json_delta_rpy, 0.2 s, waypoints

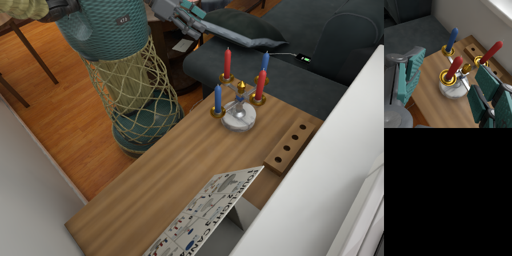R 583 99 376, 50 60 -62, 77 -64 0, 70. Base. Camera 1131 -318 752, -51 32 -80, 62 78 -9

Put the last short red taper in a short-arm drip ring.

{"arm": {"position": {"x": -6.6, "y": -2.9, "z": 7.7}, "rotation": {"roll": -0.1, "pitch": 0.3, "yaw": 0.0}}}
